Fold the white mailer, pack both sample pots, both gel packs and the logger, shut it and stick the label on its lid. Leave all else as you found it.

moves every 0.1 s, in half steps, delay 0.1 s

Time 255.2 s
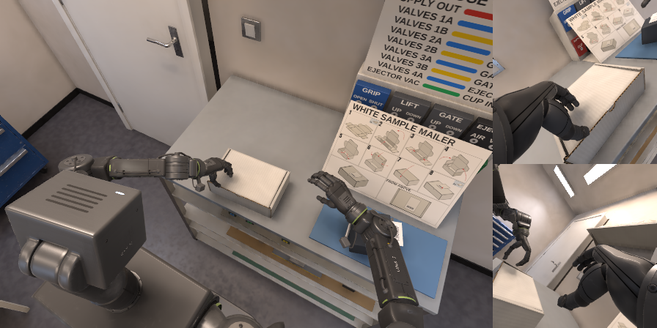C557 R542701359445557562462418543058t512504605i518575605m504574605r489575602l477576591e565673255 L471724384524597495429514431038t512486605i518436606m503436605r489435602l477434591e368688369

L484428562527534497500t500502500i500498500
L484428562527534497500
L484428562527534497500
L484432560527532497500e485452507
L488450545520524497500e492464505
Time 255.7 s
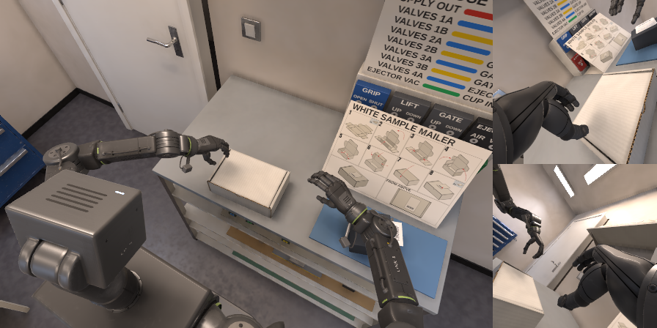C557 R542701359445557561462418543058t512504605i518575605m504574605r489575602l477576591e565673255 L468710397526596506416526452035t513485605i518437605m503437605r489436602l477434591e363678371

L493470525e494476504
L497488509505506498500
hold
hold
hold
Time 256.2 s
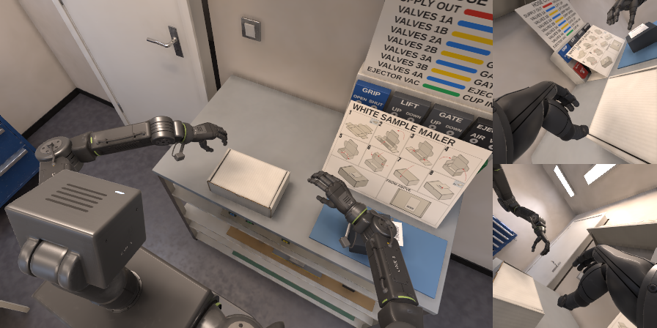C557 R542701360445557561462418543058t512504605i518575605m504574605r489575602l477576591e565673255 L467704403529595512412531464036t513485605i518437605m503437605r489436602l477434591e361673372

hold
B499497502
B498491505
B497485508
B496479511
B494473514
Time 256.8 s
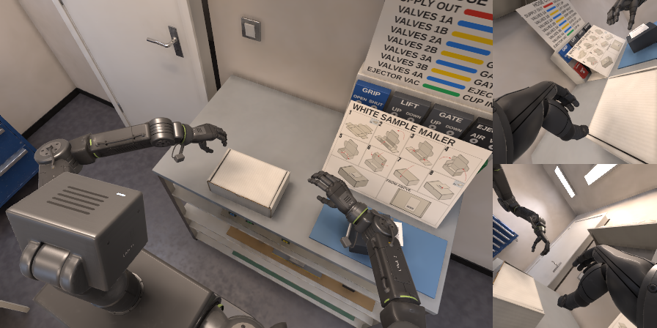C557 R543701359445557561462418542058t512504605i518575605m504574605r489575602l477576591e568673254 L467704401529595512413531462036t513485605i518437605m503437605r489436602l477434591e362673369

B493466517
B492461520
B491456524
B490451526
B489446528
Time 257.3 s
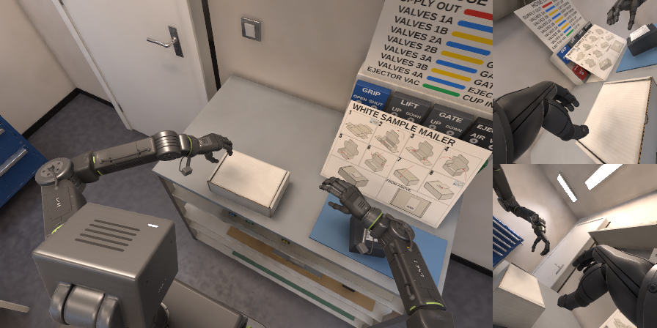C557 R551701354441557557459418540058t512504605i518575605m504574605r489575602l477576591e583673251 L473704391528595514415531457036t513485605i518437605m503437605r489436602l477434591e370673351

B488442530
B488438533
B488435535
B487432536
B486430537
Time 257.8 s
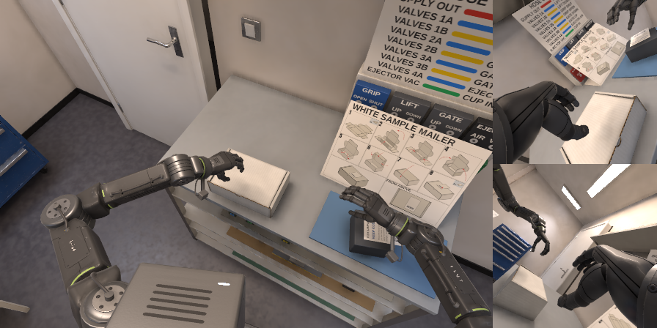C557 R565701346435557550455418535058t512504605i518575605m504574605r489575602l477576591e608673248 L483704374526595517421531447036t513485605i518437605m503437605r489436602l477434591e385673323

B486429537
B487427538
B487426539
B486427539
B486428538
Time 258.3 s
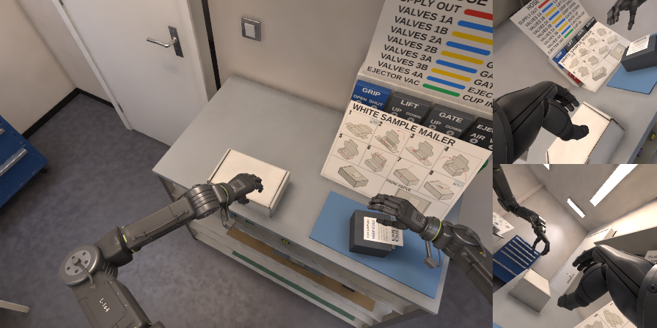C557 R583701339428557540450418528058t512504605i518575605m504574605r489575602l477576591e639673248 L498704355523595521429531437036t513485605i518437605m503437605r489436602l477434591e408673291

R499498497 B486428537
B487430537
B487433536
B488435534
B488438532
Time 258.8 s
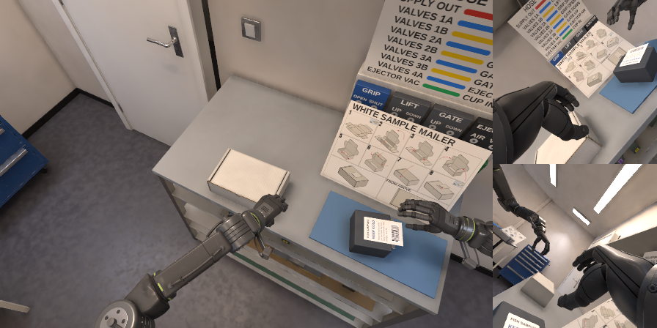C557 R602701335423557530447418521058t512504605i518575605m504574605r489575602l477576591e669673253 L515704339520595524439531427036t513485605i518437605m503437605r489436602l477434591e435673263

B488442531
B489447529
B490451526
B491456523
B492461520
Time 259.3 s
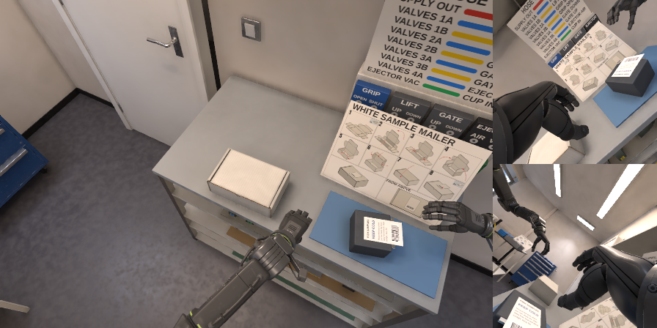C557 R617701333421557521445418515058t512504605i518575605m504574605r489575602l477576591e693673259 L530704328517595526447531421036t513485605i518437605m503437605r489436602l477434591e459673244

B494467517
B495473514
B495479512
B496485508
B498491505
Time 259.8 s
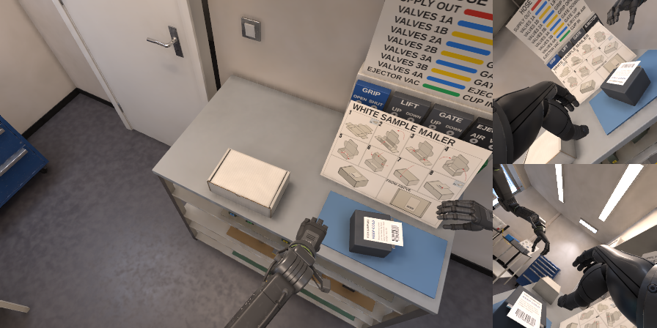C557 R626701333419557516444418511058t512504605i518575605m504574605r489575602l477576591e706673264 L539704323515595527452531418036t513485605i518437605m503437605r489436602l477434591e473673234

hold
hold
hold
hold
hold
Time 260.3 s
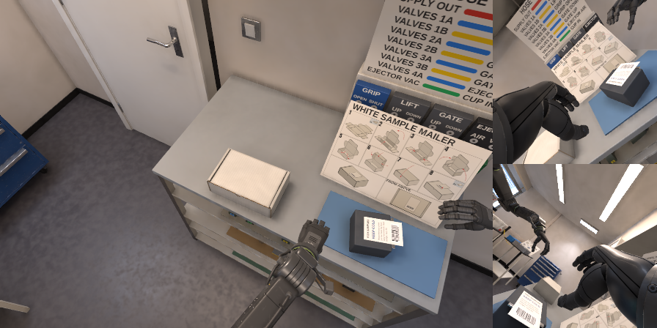C557 R626701334419557515444418511058t512504605i518575605m504574605r489575602l477576591e708673264 L540704322515595527453531418036t513485605i518437605m503437605r489436602l477434591e475673233

hold
hold
hold
hold
Rt500499500i499502500m500498499
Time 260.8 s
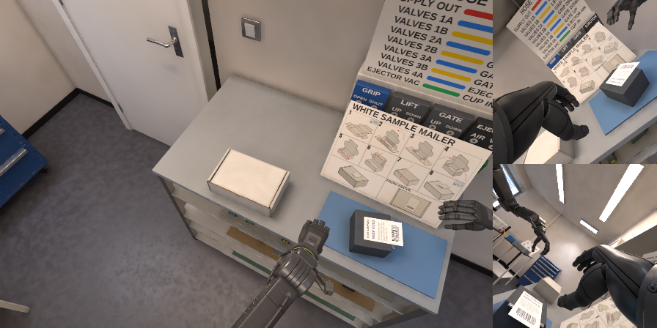C557 R626701333419557516444418511058t512504605i518575605m504574605r489575602l477576591e708673264 L540704322515595527453531418036t513485605i518437605m503437605r489436602l477434591e475673233

Rt500495500i498506500m500483494r500491499l500496501
Rt501490500i497511500m501469479r501469487l503477500
Rt500487499i496509500m501469466r502460466l506459485
Rt500490498i498507498m500481467r502472460l505463464
Ri498504499m500493483r501490472l503483461
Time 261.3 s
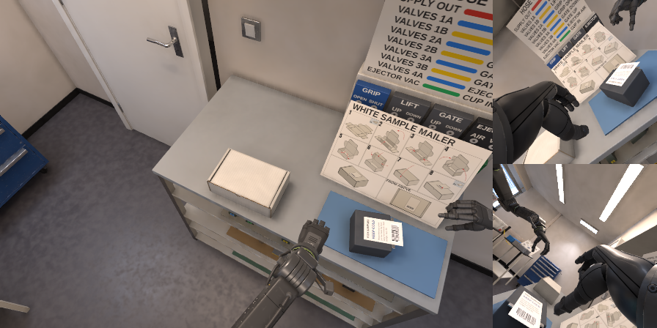C557 R626701333419557516444418511057t513493604i514585605m504540577r491537578l481540584e708673264 L540704322515595527453531418036t513485605i518437605m503437605r489436602l477434591e475673233

Rm501499492
Rm501500496l500502493
R501500498t500506501i499498500r500500496l500501497
R501530496500502500500t500512501i499494501
R505568493t500515501i500490501l500500499
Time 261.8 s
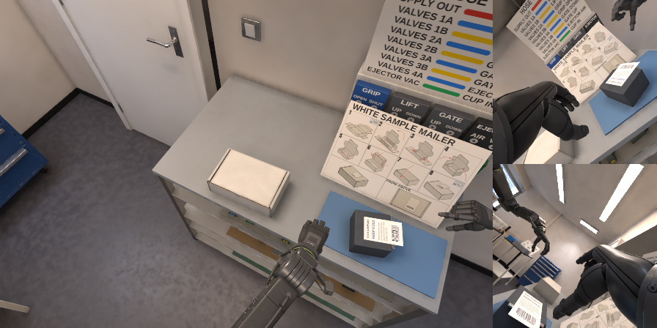C557 R626701333419557516444418511056t512493604i513585605m505537563r491533557l482533551e708673264 L540704322515595527453531418036t513485605i518437605m503437605r489436602l477434591e475673233

R503598491500504500500t500513500i500491500
R503614492500504500500t500512500
R489612496500504500500i500498498
R475606499t500506500i500495499
R460590505i500491499
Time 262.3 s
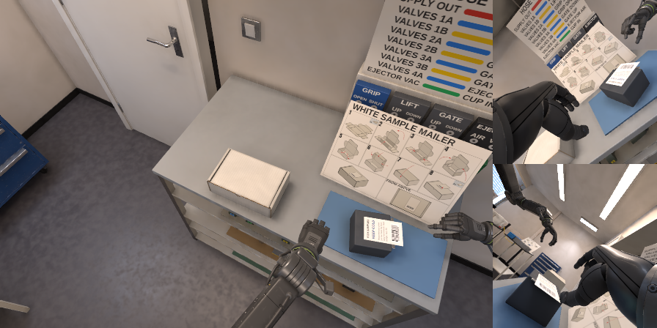C557 R626720333419557517445418512031t513512604i513573606m505537563r491533556l482533550e704681265 L540704322515595527453531418036t513485605i518437605m503437605r489436602l477434591e475673233

R449572507t500503500i500491500
R457548506t500503500i500495500
R473526503t500504500i500496500
Rt500499500i500499500
Rt501500500
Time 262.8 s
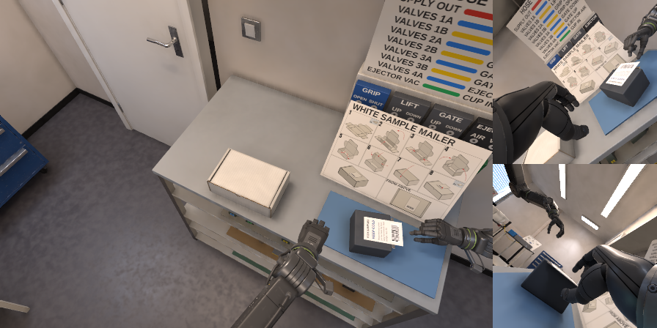C557 R619732334419557517445418513021t512516604i513563605m505537563r491533556l482533550e695690269 L540704322515595527453531418036t513485605i518437605m503437605r489436602l477434591e475673233

R499498497t500499500
Rt500501500
R498498499
R487498502
R471498504
R457498506
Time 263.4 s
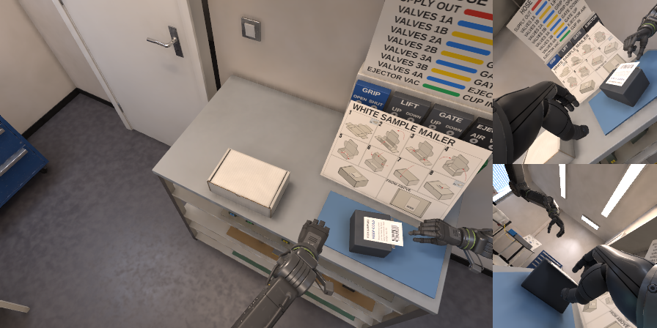C557 R618732334420557518445418513021t513516605i513563605m505537563r491533556l482533550e695690269 L540704322515595527453531418036t513485605i518437605m503437605r489436602l477434591e475673233

R452498508
R457498508
R464498506
R477500504
hold
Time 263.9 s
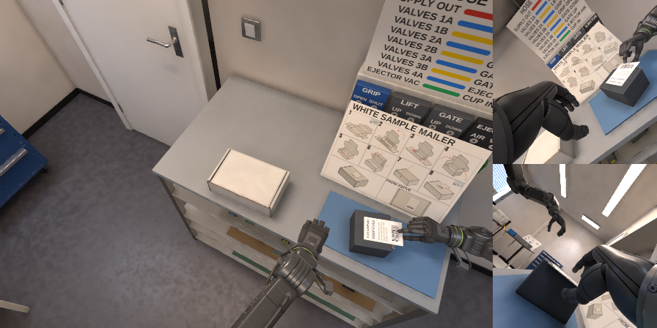C557 R610732336420557517445418513021t513516605i513563605m505537563r491533556l482533550e691692272 L540704322515595527453531418036t513485605i518437605m503437605r489436602l477434591e475673233

hold
R499498497
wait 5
R503498497
hold
hold
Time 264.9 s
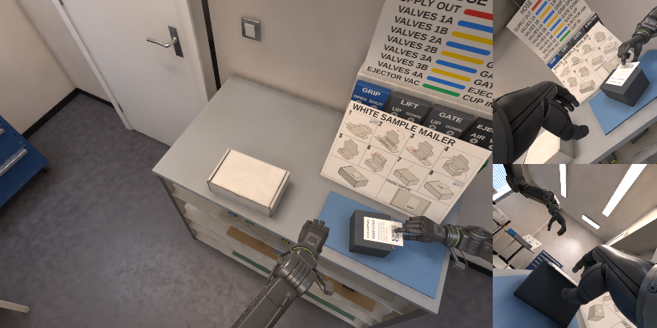C557 R608732336420557518445418513021t513516605i513563605m505537563r491533556l482533550e690692272 L540704322515595527453531418036t513485605i518437605m503437605r489436602l477434591e475673233

hold
hold
Rt500504500i500495500
Rt500505500
Rt500505500i500495500
Rt500504500i500495500
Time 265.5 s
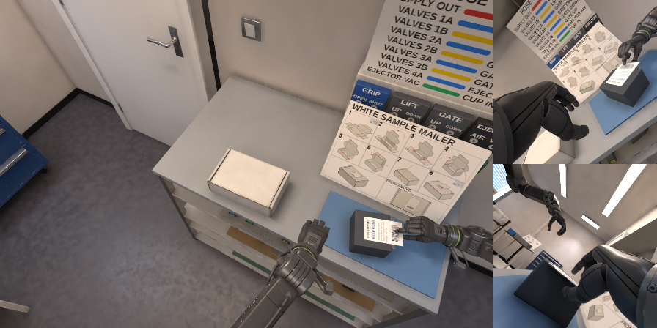C557 R608732336420557518445418513016t513520605i513559605m505537563r491533556l482533550e690692272 L540704322515595527453531418036t513485605i518437605m503437605r489436602l477434591e475673233

Rt500504500i500495500
Rt500504500i500494500
Rt500504500i501494500
Rt500505500i501494500
Rt500505500i501494500
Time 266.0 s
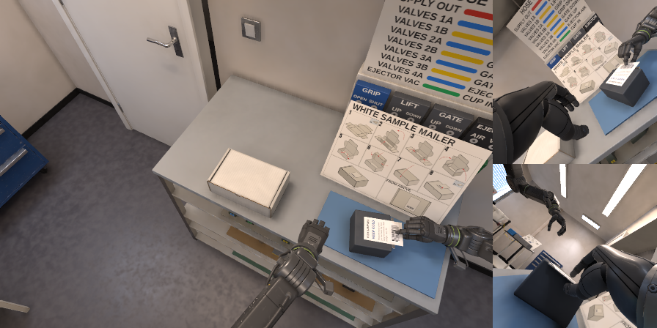C557 R608732336420557518445418513006t513526605i513550606m506537563r491533556l482533550e690692272 L540704322515595527453531418036t513485605i518437605m503437605r489436602l477434591e475673233

Rt499505500i500494500
Rt500505500i501494500
Rt500505500
Rt500506499i500498499
Rt500505498i500494498
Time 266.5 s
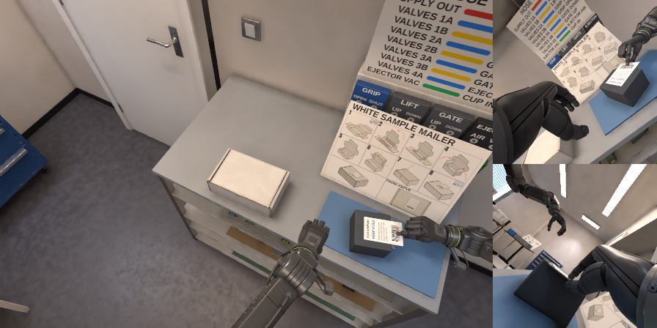C557 R609732336420557518445418513000t513530605i514546606m506537563r491533556l482533550e690692272 L540704322515595527453531418036t513485605i518437605m503437605r489436602l477434591e475673233

Rt501508497i502488496m500500497r500500498l500500498
Rt501508497i502487495l501500498
Ri502488496m500500497r500500497l501500498
Rt501509497m500500497l501500498
Rr500500497
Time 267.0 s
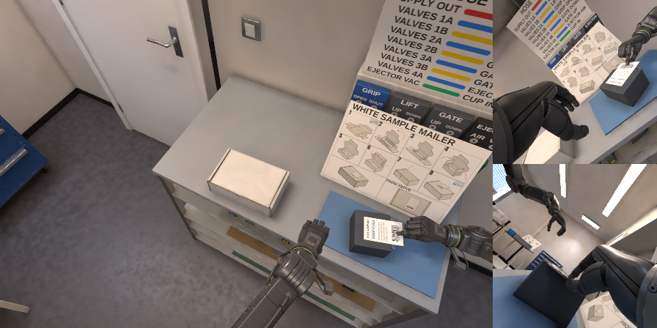C557 R608732336420557518445418513000t513532604i514544606m506537559r491533553l482533548e690692272 L540704322515595527453531418036t513485605i518437605m503437605r489436602l477434591e475673233

Rm500500497l500500498
Rr500500498l500500498
hold
Rm500500498r500500498l500501498
R501498498
R501490498
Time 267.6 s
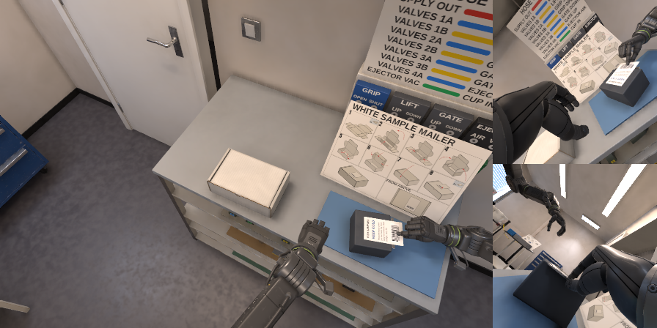C557 R608732336419557518445418513000t513532604i514544606m506537555r492533550l482534544e690692272 L540704322515595527453531418036t513485605i518437605m503437605r489436602l477434591e475673233

R501480498m500501498r500501499l500501499
R501468498
R505456498
R510444495
R515432495i501492497r500501499
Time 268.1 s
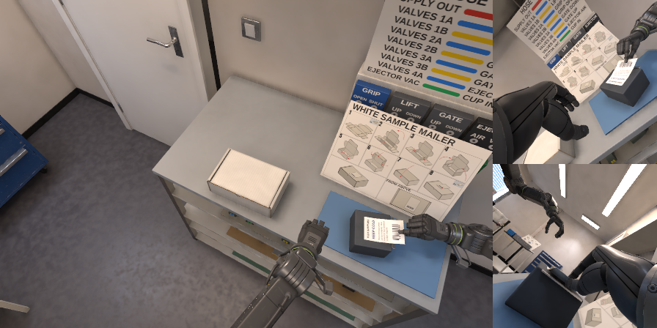C557 R608727336420557518444418513000t513533604i514541605m506538553r492534548l482535543e692690272 L540704322516595527453531418036t513485605i518437605m503437605r489436602l477434591e475673233

R515422493
R519414494e536450494
R526410493e539446491
R536410490
R552416485
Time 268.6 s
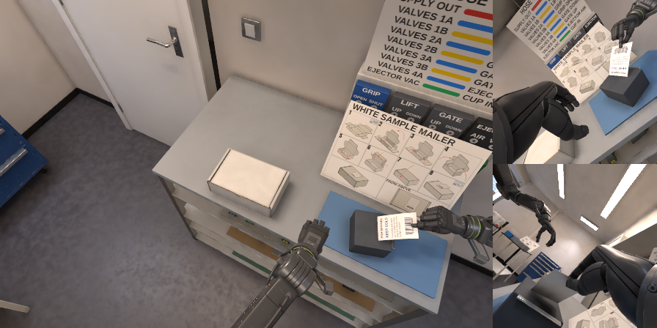C557 R612712336420557518444418513000t513533604i514541605m506538553r492535548l482535543e699682270 L540704322516595527453531418036t513485605i518437605m503437605r489436602l477434591e475673233

R557430485
R545454489
R524476492
hold
hold
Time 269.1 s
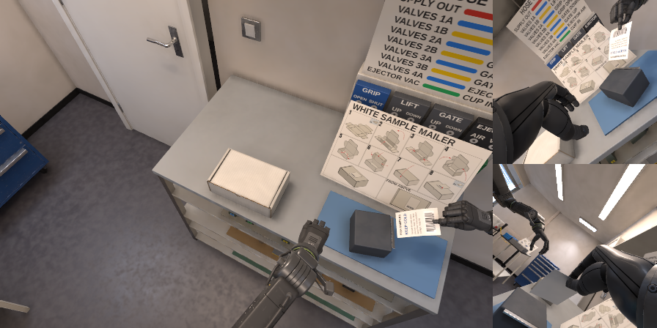C557 R621701334420557518444418513000t513533604i514541605m506538553r492535548l482535543e706674266 L540704322515595527453531418036t513485605i518437605m503437605r489436602l477434591e475673233

hold
hold
hold
B501504498
B501509495
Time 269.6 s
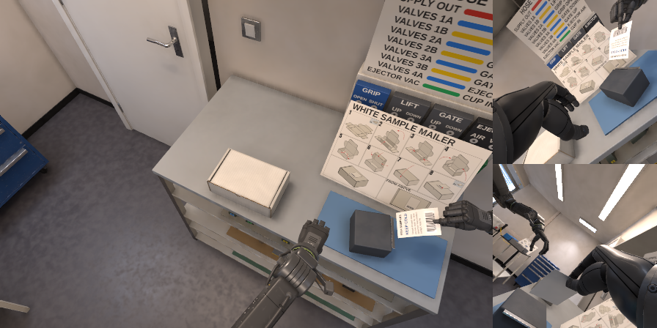C557 R621701334420557518445418513000t513533604i514541605m506538553r492535548l482535543e707674266 L540704322515595527453531418036t513485605i518437605m503437605r489436602l477434591e475673233

B502515493
B503520490
B504526488
B505531485
B506535482
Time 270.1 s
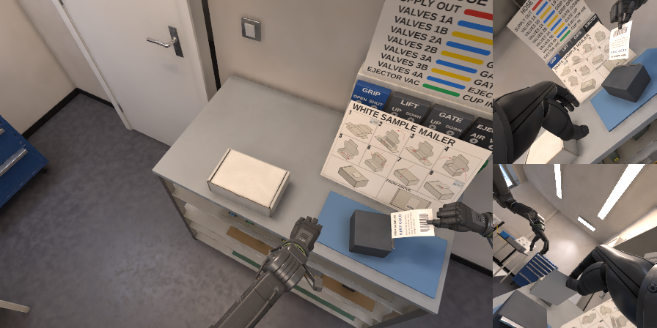C557 R615701333420557520445418515000t513533604i514541605m506538553r492535548l482535543e700674263 L535704324516595526450531419036t513485605i518437605m503437605r489436602l477434591e467673237

B506540480
B507545478
B508549476
B509553474
B509557472
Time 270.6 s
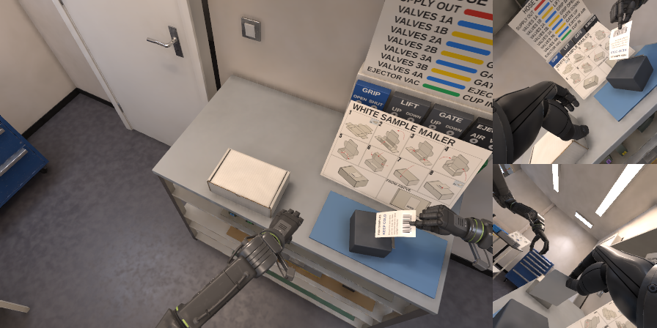C557 R603701332422557527446418519000t513533604i514541605m506538553r492535548l482535543e683674256 L522704330518595525443531424036t513485605i518437605m503437605r489436602l477434591e449673248

B510560470
B511563468
B512566467
B512569466
B512571465
